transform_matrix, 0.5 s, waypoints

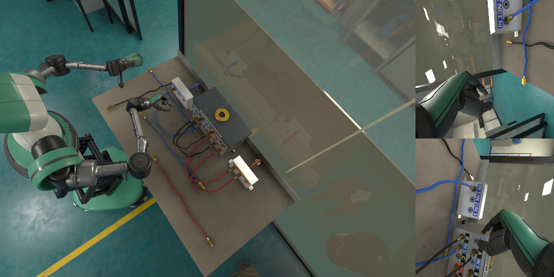R 577 -82 177, 53 -60 -60, 75 66 0, 7, tips 15 31 124, 15 62 126, 6 44 74, -10 40 66, -22 39 59. L 576 268 216, 33 74 -59, -91 41 0, 7, tips 15 -31 125, 16 -62 125, 6 -43 74, -10 -40 66, -21 -39 59. Base. Camera 299 -665 1354, 28 24 -93, 81 -58 9
right matrix: -0.393 0.749 0.533 0.577 0.450 0.662 -0.599 -0.082 -0.802 0.005 -0.598 0.177; gripper: 0.007; thumb: 0.015 0.031 0.124; index: 0.015 0.062 0.126; middle: 0.006 0.044 0.074; ring: -0.010 0.040 0.066; little: -0.022 0.039 0.059
left matrix: -0.242 -0.913 0.329 0.576 -0.536 0.408 0.739 0.268 -0.809 0.003 -0.588 0.216; gripper: 0.007; thumb: 0.015 -0.031 0.125; index: 0.016 -0.062 0.125; middle: 0.006 -0.043 0.074; ring: -0.010 -0.040 0.066; little: -0.021 -0.039 0.059
base: 0.000 0.000 0.000

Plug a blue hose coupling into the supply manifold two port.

right matrix: -0.179 0.950 0.255 0.577 0.557 0.311 -0.770 -0.065 -0.811 0.004 -0.585 0.188; thumb: 0.015 0.032 0.125; middle: 0.006 0.043 0.073; little: -0.021 0.039 0.059
left matrix: -0.035 -0.998 0.049 0.658 -0.581 0.060 0.812 0.280 -0.813 0.000 -0.582 0.092; thumb: 0.015 -0.031 0.124; index: 0.015 -0.062 0.125; middle: 0.006 -0.044 0.074; ring: -0.010 -0.040 0.065
